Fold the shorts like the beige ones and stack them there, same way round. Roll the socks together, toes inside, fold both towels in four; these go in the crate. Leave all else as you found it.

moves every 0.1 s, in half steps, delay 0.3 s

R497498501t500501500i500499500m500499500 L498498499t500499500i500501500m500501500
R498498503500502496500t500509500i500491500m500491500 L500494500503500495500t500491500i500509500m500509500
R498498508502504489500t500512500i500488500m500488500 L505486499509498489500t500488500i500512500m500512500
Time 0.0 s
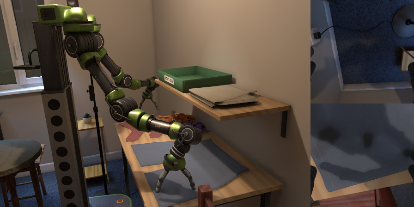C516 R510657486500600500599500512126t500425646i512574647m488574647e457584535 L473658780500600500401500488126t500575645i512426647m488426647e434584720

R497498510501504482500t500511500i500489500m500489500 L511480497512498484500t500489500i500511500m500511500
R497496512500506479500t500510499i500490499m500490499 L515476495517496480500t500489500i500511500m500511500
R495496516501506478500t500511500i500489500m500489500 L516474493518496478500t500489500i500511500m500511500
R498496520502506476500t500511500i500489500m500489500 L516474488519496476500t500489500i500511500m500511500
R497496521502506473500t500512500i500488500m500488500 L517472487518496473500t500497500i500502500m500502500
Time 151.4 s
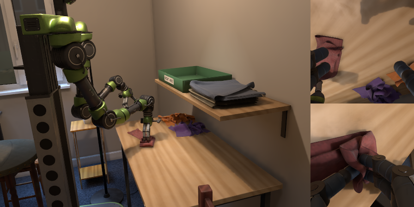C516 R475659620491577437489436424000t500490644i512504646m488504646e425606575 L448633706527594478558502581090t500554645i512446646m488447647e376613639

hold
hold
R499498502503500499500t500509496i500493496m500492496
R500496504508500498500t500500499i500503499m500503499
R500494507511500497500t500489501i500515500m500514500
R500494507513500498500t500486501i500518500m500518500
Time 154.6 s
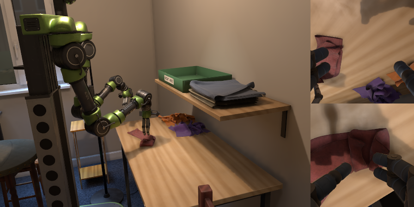C516 R477650627497598480486480403030t500476645i512523646m488523646e417612561 L448633706527594478559502581090t500554645i512446646m488447647e376613639

R493484464
hold
hold
hold
hold
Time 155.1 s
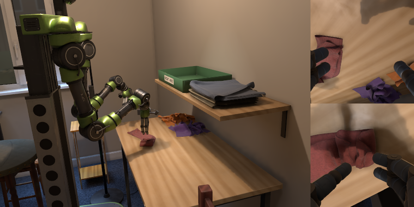C516 R475645619499599490485490402030t500476645i512523646m488523646e412614554 L448633705527594478559502581090t500554645i512446646m488447647e376613639

R500508493508500498500t500497500i500503500m500503500
R499516486517500498500
R498526480525500496500t500497500
R499530478528502496500
R499536481534502494500i500501500
R498538483534502494500
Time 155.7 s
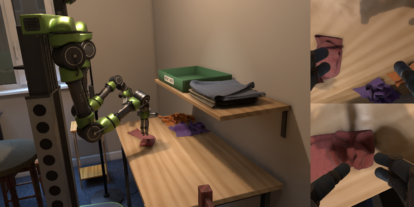C516 R475647618499600495485495401034t500474645i512525646m488525647e410614551 L448633706527594478559502581090t500554645i512446646m488447647e376613639

R498542487526500495500
R500542493516500496500
R499540497508500498500
R498538499
R498534499
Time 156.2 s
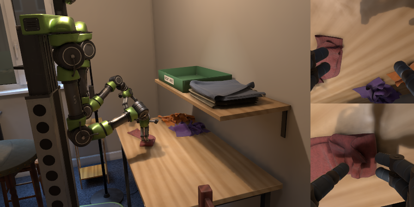C516 R475655615503598517485517403036t500473645i512526646m488526647e400615543 L448633705527594478558502581090t500554645i512446646m488447647e376613639

R498530499
R498520499
hold
hold
hold
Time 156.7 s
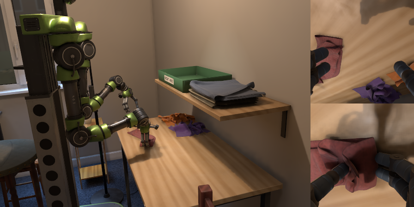C516 R476663615503598519485520403036t500473645i512526646m488526647e398615542 L448633705527594478558502581090t500554645i512446646m488447647e376613639

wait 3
Rt500505500i500496500m500496500
R498502503
R500502504
R499502506t500505500i500496500m500496500
R500502504t500505500
R500502504i500496500m500496500
R500500504t500505500i500496501m500496501
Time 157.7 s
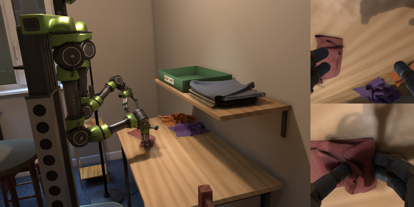C516 R476663615503598519485520403028t500477645i512522646m488522646e398615542 L448633705527594478558502581090t500554645i512446646m488447647e376613639

R499500506t500505500
R499502506t500505500i500496500m500496500
R499502506t500505500i500495500m500495500
R500502504t500505500i500495500m500495500
R500502504t500506500i500495500m500495500
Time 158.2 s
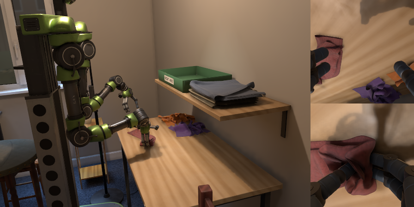C516 R476664616503598519485520403018t500483646i512518647m488518647e398615542 L448633705527594478558502581090t500554645i512446646m488447647e376613639

R500502504t500506500i500494500m500495500
Rt500502500i500494500m500494500
Rt500501499i500493499m500494499
Ri500492499m500493499
Ri500492499m500493499
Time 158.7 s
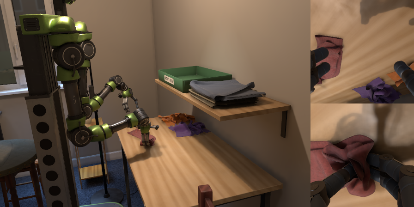C516 R476664618503598520485520403008t500488646i512513647m488513647e399615543 L448633705527594478558502581090t500554645i512446646m488447647e376613639

Ri500493499m500493499
Ri500492499m500493499
Rt500503499i500492499m500492499
Rt500503499i500496499m500492499
Rt500508497i500493497m500494497
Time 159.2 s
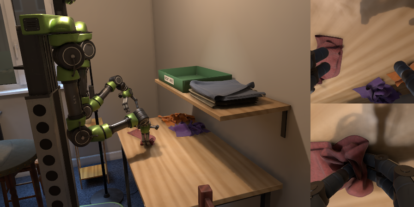C516 R476664618503598520485520403006t500486646i512508648m488509648e399615543 L448633705527594478559502581090t500554645i512446646m488447647e376613639

Rt500513495i500490495m500492495
Rt500516494i500488494m500490494
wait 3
R498494499495498501500
R499488502487496502500
R500480504480492502500
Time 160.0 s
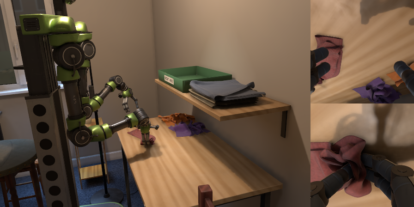C516 R476664618503598520485520403003t500486646i512505648m488506647e399615543 L448633705527594478558502581090t500554645i512446646m488447647e376613639

R500476507477492503500
R500474512476490502500
R501472514475490504500
R501472519473490503500
R501472522471490502500
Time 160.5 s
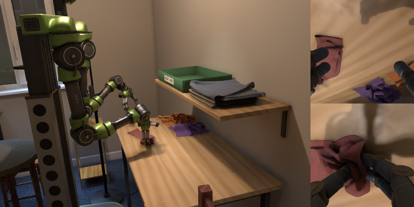C516 R476661618501600509489509401003t500486646i512505648m488506647e403615545 L448633705527594478558502581090t500554645i512446646m488447647e376613639

R503476527469488501500
R502478532467486501500
R505480535467486501500
R504482537468488500500
R503486539466488499500
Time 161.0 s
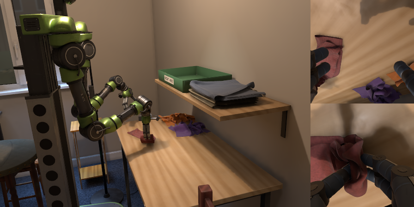C516 R477656623500599488497488401002t500487646i512506648m488506647e412614554 L448633705527594478558502581090t500554645i512446646m488447647e376613639

R497490540466486499500
R493496540466486499500
R489500540467486497500
R488504537468488495500
R487506534468488495500
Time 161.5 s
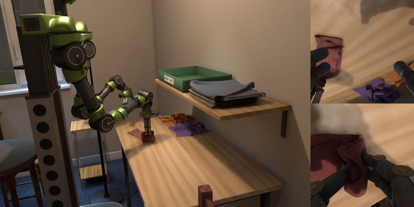C516 R477653630503593463507463407002t500487646i512506648m488507647e422609568 L448633706527594478558502581090t500554645i512446646m488447647e376613639

R488510528468488495500
R490512524471488495500
R492516521473488496500
R493516517474488494500
R493516512475490495500
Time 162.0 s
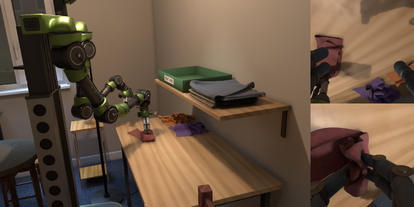C516 R475654638510581442513441420002t500487646i512506648m488507647e426603582 L448633706527594478558502581090t500554645i512446646m488447647e376613639

R495516509478490494500
R497516505480492495500
R496514502482492494500
R497508501489494496500
hold
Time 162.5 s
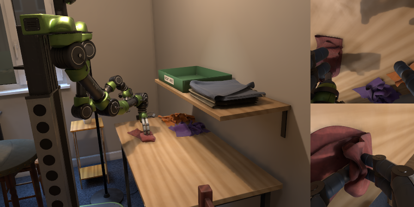C516 R475657641518568428516426434002t500488646i512506648m488507647e427597593 L448633706527594478558502581090t500554645i512446646m488447647e376613639

R498500499
R498500499500500500500
hold
hold
hold
R497496501506500501500t500510496i500491495m500491496
